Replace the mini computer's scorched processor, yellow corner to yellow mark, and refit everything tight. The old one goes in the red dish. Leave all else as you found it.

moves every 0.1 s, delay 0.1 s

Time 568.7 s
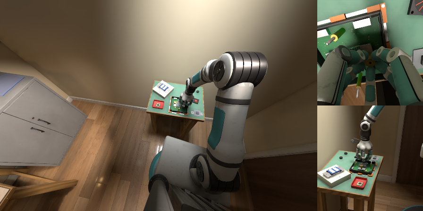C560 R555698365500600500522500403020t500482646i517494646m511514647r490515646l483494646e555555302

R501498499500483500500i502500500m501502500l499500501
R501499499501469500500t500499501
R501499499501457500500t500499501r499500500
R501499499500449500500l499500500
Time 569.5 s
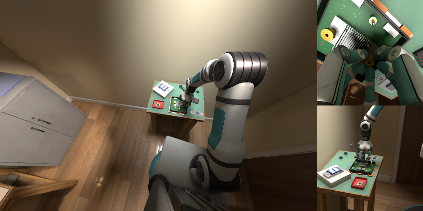C560 R555698365500600500594500466024t500480647i519494646m512516647r488516646l481494647e555555302

R500499499500446500500
R500499499500447500500
R501499499501447500500
R501499499501446500500
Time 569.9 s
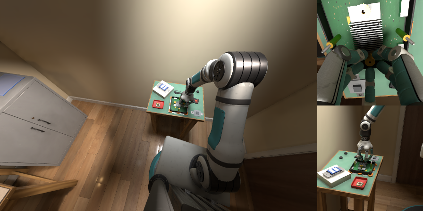C560 R555698365500600500590500543024t500480647i519494646m512516647r488516646l481494647e555555302

R501499499500446500500
R500499499500447500500
R500499499500447500500
R501499499500446500500
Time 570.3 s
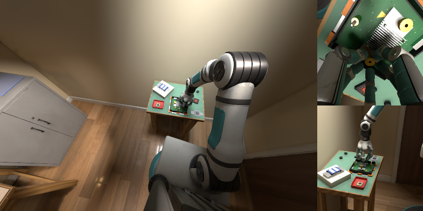C560 R555698365500600500542500591024t500480647i519494646m512516647r488516646l481494647e555555302

R501499499500446500500
R501499499500446500500
R500499499500446500500
R500499499500447500500
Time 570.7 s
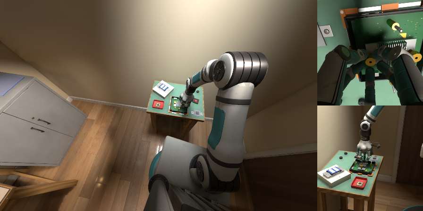C560 R555698365500600500465500594024t500480647i519494646m512516647r488516646l481494647e555555302

R500499499501447500500
R501499499501446500500
R501499498500446500500
R501499498500447500500
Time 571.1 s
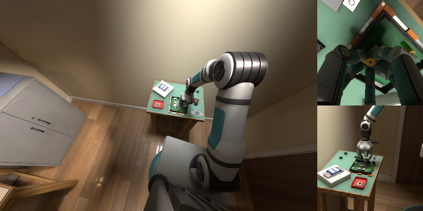C560 R555698365499600500405499532024t500480647i519494646m512516647r488516646l481494647e555555302

R500499499501447500500
R500499499501446500500
R501499499500446500500
R501499499500446500500
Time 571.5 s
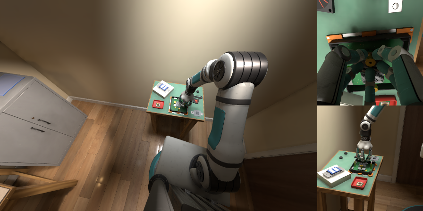C560 R555698365499600500410500455024t500480647i519494646m512516647r488516646l481494647e555555302

R501500499501450500500
R500501499501459500500
R500501499500471500500t500503500i498501500m498498500r501499500l502501500
R501500499500485500500t500505500i496502500m497496500r503497500l505501500
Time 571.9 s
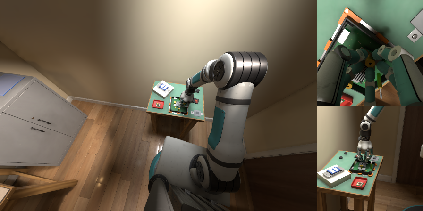C560 R555698365499600500461500408024t500480647i519494646m512516647r488516646l481494647e555555302

Rt500505500m497496500
Rt500505500i495501500m497496500r503496500l505501500
R500499499500504500500t500505500i495501500m497495500r501498500l505502500
R500499499500514500500t500500499i495501500m499499500r499500500l501500500
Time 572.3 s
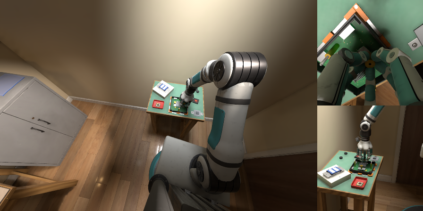C560 R555698365500600500474500403017t500485647i516495647m510513647r490514647l484495647e555555302

R500499499500526500500t500503498i498501498m497497497r502497498l503501498
R501500498500540500500t500506496i493503495m494493494r505493495l508502495
R500500499500549500500t500508496i492503494m493492494r506491495l510503494
R500499499500553500500t500508496i491504494m492491494l510503494
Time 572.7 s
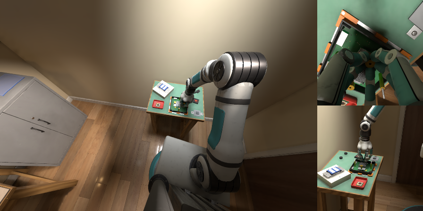C560 R555698365500600500441500419015t500486647i514495647m509512647r491513646l486495647e555555302

R500499499500554500500t500509496i489504494m491490493r507490494l512504494
R501499499500554500500r507490494l512504494
R500498499500554500500
R500498499500554500500t500509495i489504493
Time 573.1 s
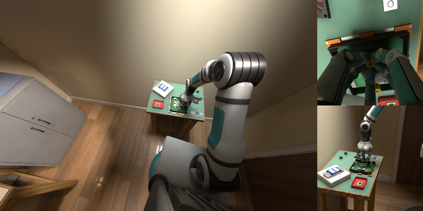C560 R555698365500600500401500484013t500487647i513495646m509512647r491513646l487496646e555555302

R500499499500553500500
R501499499500553501500
R501499500500554501500
R501499500500554500500
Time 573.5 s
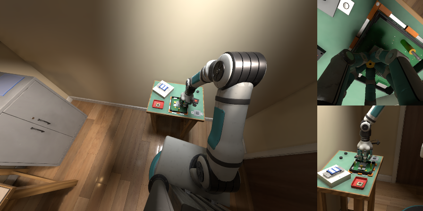C560 R555698365500600500419500558013t500487647i513495646m509512647r492513646l487496647e555555302

R501498500500554500500
R501498500500553500500
R501499500500553500500
R501499500500554500500
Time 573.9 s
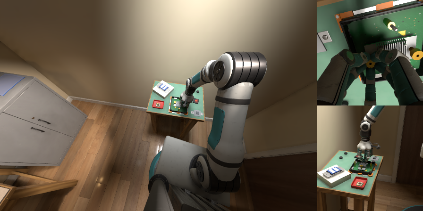C560 R555698365500600500484500599013t500487647i514495646m509512647r492513646l487496647e555555302

R501498500500554500500i488505493l511503493
R501498500500554500500
R502499500500554500500
R502498500501553500500
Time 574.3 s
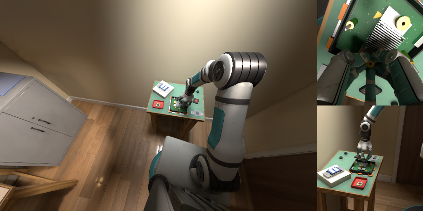C560 R555698365500600500559501581013t500486647i514495646m509511647r492513646l487495646e555555302

R502498499501553500500
R501498499500554500500
R501498499500554500500i489506494r505490494
R501499499500554500500
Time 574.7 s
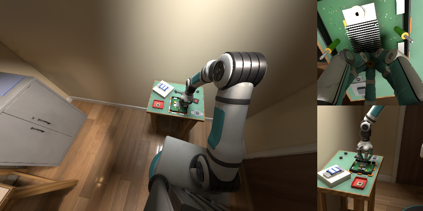C560 R555698365500600500599500515013t500486647i514495646m509511647r492513646l487495646e555555302

R502498499500554500500
R502498499500553500500
R501499499500553500500
R501498499500553500500t500508496i491503495m493492495r505492495l510503495
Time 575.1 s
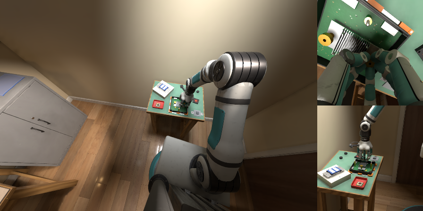C560 R555698365500600500580500441013t500486647i513496646m509511647r491512646l486495646e555555302

R501498498500545500500t500503498i497501498m497497498r502497498l504501498
R501498498500533500500t500499500i501500500m501500500r500500499l500499500
R501497498500519500500m500501500r499500500l500499500
R501496499t500499500i501501500m500501500r499500500l500499500
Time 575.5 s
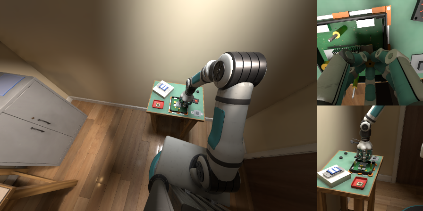C560 R555698365500600500528500404015t500485647i514495646m510511647r491513646l485495647e555555302

Rm500501499r499501500l500499499
Rt500498500i503499500m501502500r499502500l498499499
Rt500496500i504498500m502504500r498503500l496499499
hold
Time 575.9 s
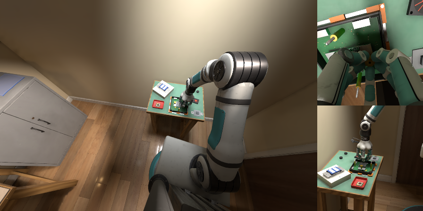C560 R555698365500600500522500403018t500484647i515496647m510513647r490514646l484494647e555555302

Rr499501500l498500500
R500499499500499500500t500499499
R500499499500490500500
R500499499500478500500
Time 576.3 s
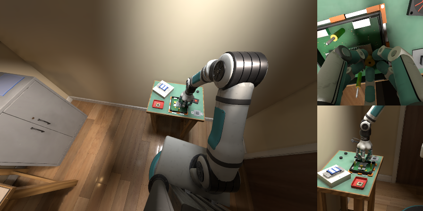C560 R555698365500600500523500403024t500480647i519494647m512516647r488516647l481494646e555555302

R500499499500464500500
R500499499501453500500
R501499499501448500500
R501499498500446500500
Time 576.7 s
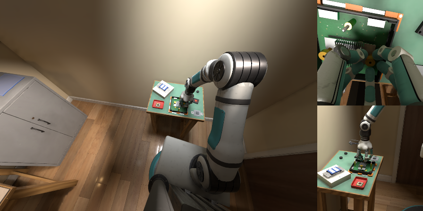C560 R555698365500600500566500425025t500480646i519494647m512516647r488516647l481494646e554555302

R501499498500446500500
R500499499500446500500
R501499499500446500500
R501499499500446500500
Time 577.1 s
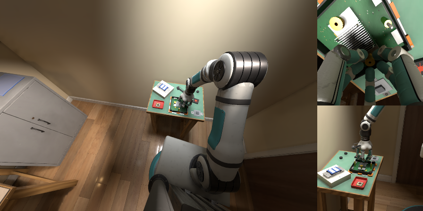C560 R555698365500600500600500494025t500480646i519494647m512516647r488516647l481494646e554555302

R501499499500446500500
R500499499500446500500
R500499499500445500500
R500499499500445500500
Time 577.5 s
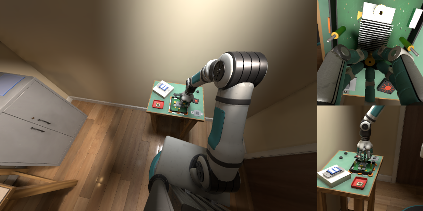C560 R555698365500600500574500567025t500480646i519494647m512516647r488516647l481494646e554555302

R501499499500446500500
R501499499500446500500
R501499499500446500500
R500499499500446500500
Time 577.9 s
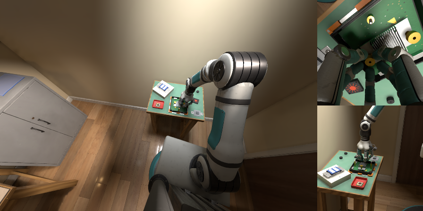C560 R555698365500600500513500599025t500480646i519494647m512516647r488516647l481494646e555555302

R500499499500446501500
R500499499500446501500
R501499499501446500500
R501499499501446500500
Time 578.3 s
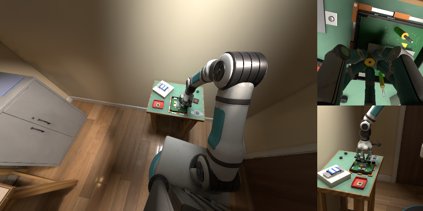C560 R555698365499600500431500572025t500480646i519494647m512516647r488516647l481494646e555555302

R501499499501446500500
R501500499500447500500
R501501498500455500500
R500501499500467500500t500501500i499500500m499498499r501499500l501500500
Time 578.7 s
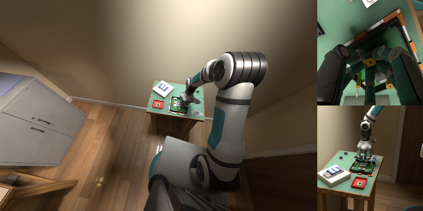C560 R555698365499600500401499512025t500480646i519494647m512516647r488516647l481494646e555555302

R500500499501482500500t500504500i495501500m497495499r503496500l504501500
R500500499501493500500m497496500
Rt500504500i495502500m497496500r503496500l504502500
R501499499t500504500i497501500m498498500r503496500l504502500
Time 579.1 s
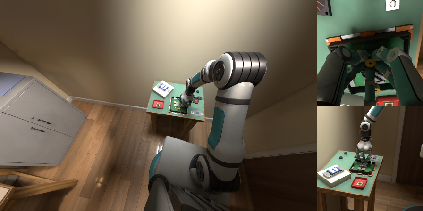C560 R555698365499600500404500471018t500483646i516495647m510513647r490514647l483494647e555555302

Rt500503500i500500499m500501500r503496500l504502500
Rt500499500i500500499r500500499l505501500
Rt500503498i493502497m496494497r504495497l504501498
Rt500509495i485505492m491487492r508489492l511503493
R501499498500502500500t500511494i482506490m489485490r510486490l514505490
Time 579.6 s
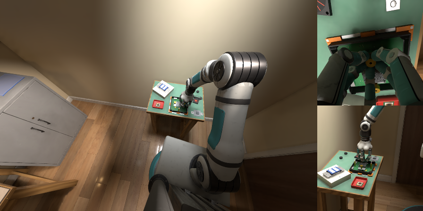C560 R555698365499600500404500471016t500484647i516495647m510513647r491512647l487496647e555555302

R501499499500510500500m490487491
R501499499500520500500l515504491
R501498499500533500500t500510495m489487491r510486490
R500498499500545500500i483506490m488487490
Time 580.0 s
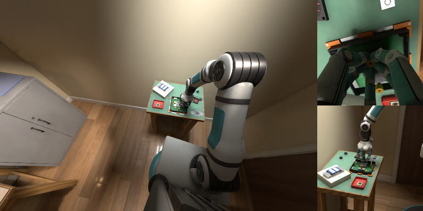C560 R555699365499600500401499485013t500486646i514495647m510511647r492511647l487497646e555555302

R500499499500550500500i483508490r509485490l516502491
R501499499500551500500t500512493i482509489m487487489r509484489l517502490
R501498499500551500500i482510488r509483489l518501489
R501499499500551500500m487486489
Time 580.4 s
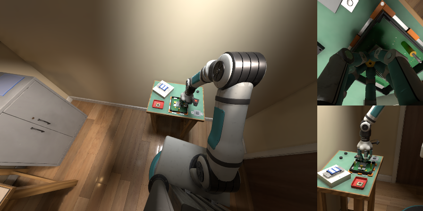C560 R555699365500600500414500551012t500486646i513493647m509511647r493511646l487498646e555555302

R500499499500552501500t500513493i482511487m487486488r509482488l519501489
R500498499500552501500i481511487m487485488
R501498499500551500500t500513492i481512486r509482487l519501488
R501499499500551500500t500514492r509481487l520500488
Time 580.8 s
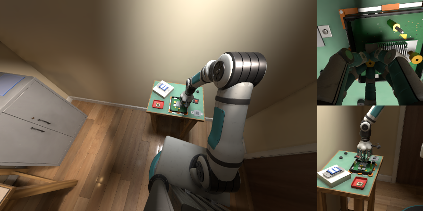C560 R555699365499600500473500596012t500486646i513494647m508511646r493511646l487497646e555555302

R500499499500551500500i480512486m486485488
R500498499500550500500i480512485m486484487r510481486l521501487
R500498499500540500500
R500498499500528500500t500514491i480513485l520500487
